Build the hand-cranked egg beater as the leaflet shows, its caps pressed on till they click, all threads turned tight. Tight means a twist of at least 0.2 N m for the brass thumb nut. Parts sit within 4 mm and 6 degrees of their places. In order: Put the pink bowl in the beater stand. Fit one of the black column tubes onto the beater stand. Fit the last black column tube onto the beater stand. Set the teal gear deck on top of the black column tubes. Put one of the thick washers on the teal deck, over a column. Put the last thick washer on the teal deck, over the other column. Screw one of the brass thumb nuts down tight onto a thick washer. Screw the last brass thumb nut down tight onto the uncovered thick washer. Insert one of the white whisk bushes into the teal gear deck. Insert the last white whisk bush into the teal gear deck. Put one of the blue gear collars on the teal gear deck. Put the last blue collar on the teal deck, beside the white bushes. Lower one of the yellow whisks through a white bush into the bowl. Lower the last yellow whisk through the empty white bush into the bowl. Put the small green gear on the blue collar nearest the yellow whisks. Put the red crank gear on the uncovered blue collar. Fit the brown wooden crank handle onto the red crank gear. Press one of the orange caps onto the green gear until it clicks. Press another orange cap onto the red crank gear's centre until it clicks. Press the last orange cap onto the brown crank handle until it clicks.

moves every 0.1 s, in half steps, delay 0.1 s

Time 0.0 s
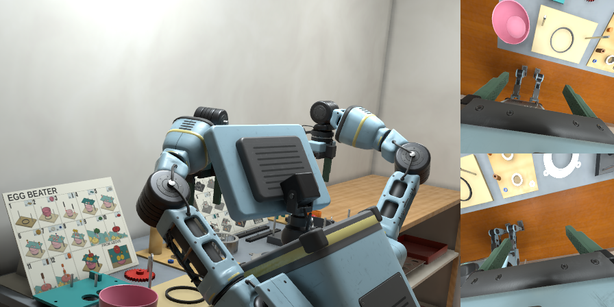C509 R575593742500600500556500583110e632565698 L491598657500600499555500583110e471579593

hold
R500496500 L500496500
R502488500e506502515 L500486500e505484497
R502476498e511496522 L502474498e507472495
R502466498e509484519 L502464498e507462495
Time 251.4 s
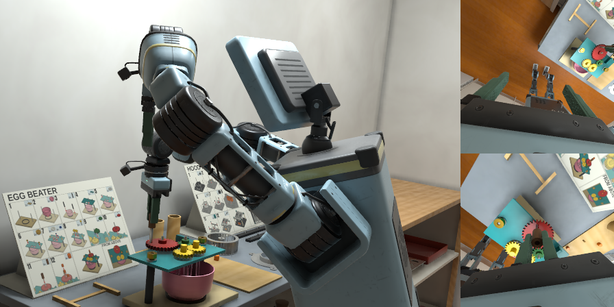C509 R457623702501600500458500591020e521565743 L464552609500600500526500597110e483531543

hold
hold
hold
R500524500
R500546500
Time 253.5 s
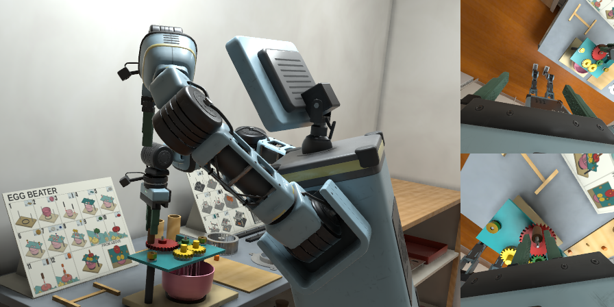C509 R457625703501600500458500591028e521567743 L464552609500600500526500597110e483531543

R527452538500508500500
R545488565500514500500
R557516581500516498500e569504556
R559528583500516498500
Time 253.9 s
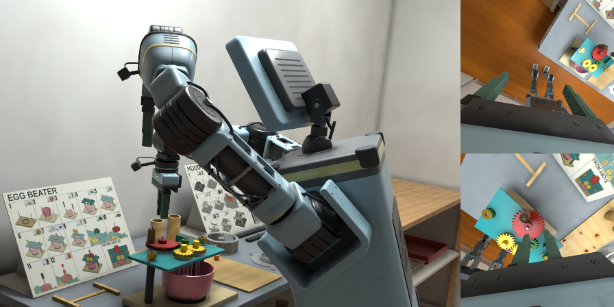C509 R466622715501600500466500594028e533565752 L464552609500600500526500597110e483531543

R558534579500516500500
R556540577500516500500
R554544574500514500500
R554546574500514498500
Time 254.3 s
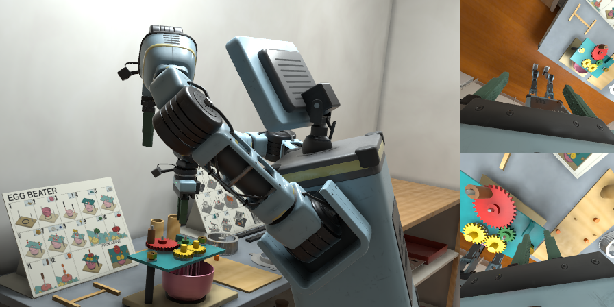C509 R479631732500600500478501597028e549571762 L464552609500600500526500597110e483531543

R553550572500514498500e565520525
R551556570500514500500
R546564563500512500500
R541576556500512500500
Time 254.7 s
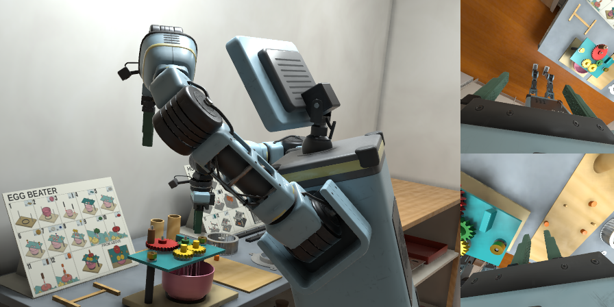C509 R491645748501600499489501599028e563576767 L464552609500600500526500597110e483531543

R525582538502508500500
R510584516
R502570502
R500550500e488510498
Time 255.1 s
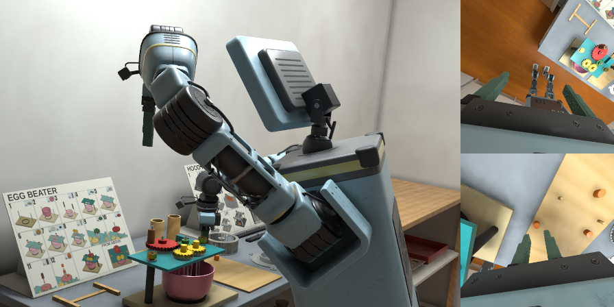C509 R494662752501600500491500600028e565582767 L464552609500600500526500597110e483531543

R500530500e492502499
R500514500
R500504500
hold
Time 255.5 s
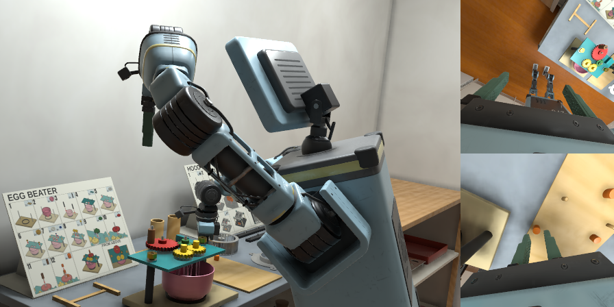C509 R494665752501600500491500600028e563582767 L464552609500600500526500597110e483531543

hold
R500504500
R500518498
R500534498
R500536500
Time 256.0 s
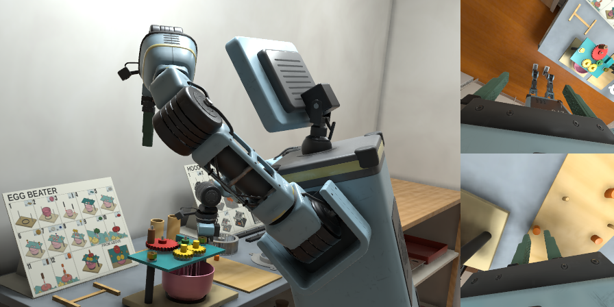C509 R494668752501600500491500600028e562584767 L464552609500600500526500597110e483531543

R500530500
R500520500
R500512500
hold
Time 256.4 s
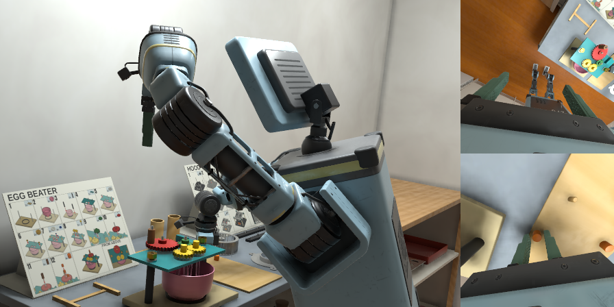C509 R494674752501600500492500600028e561586767 L464552609500600500526500597110e483531543

hold
R500500500498500502472
hold
R500500500500500500500
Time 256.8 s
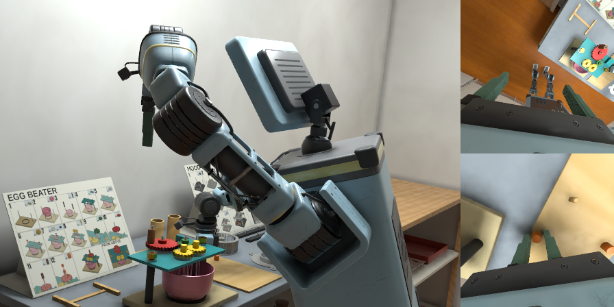C509 R494674752500600499492501600018e561586767 L464552609500600500526500597110e483531543

hold
hold
hold
R500474500
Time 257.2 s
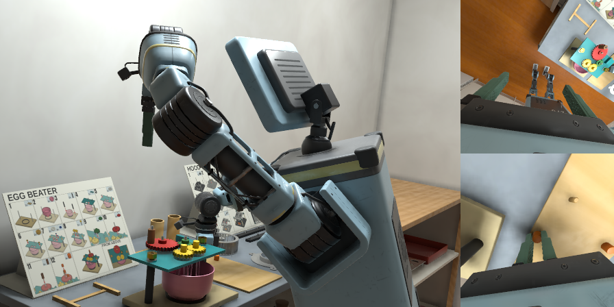C509 R494674752500600499492501600017e561586767 L464552609500600500526500597110e483531543

R500448500
R499426496
R499414490500498498500e512470502
R495406479500496498500e506466501
